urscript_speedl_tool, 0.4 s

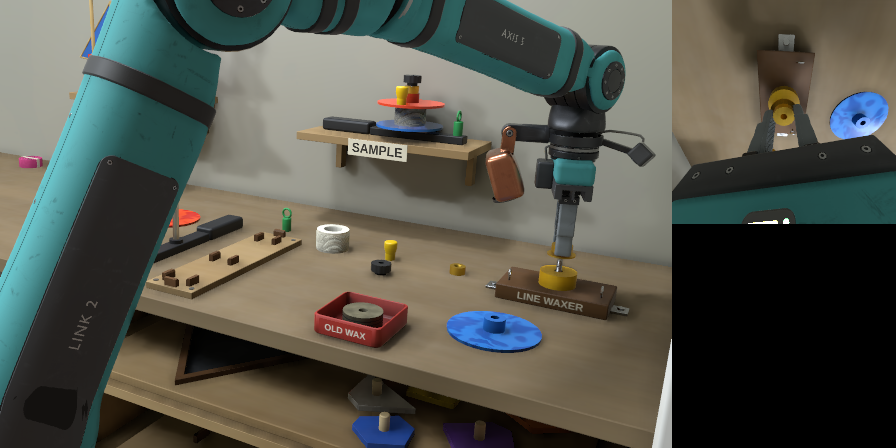R 321 288 945, 0 100 0, -21 0 -98, 27. Camera 370, 1 28 96, 100 -4 0

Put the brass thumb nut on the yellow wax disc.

speedl(in_tool([-0.001, 0.001, 0.024, 0.00, 0.00, 0.00]), a=5)
rq_move(254)
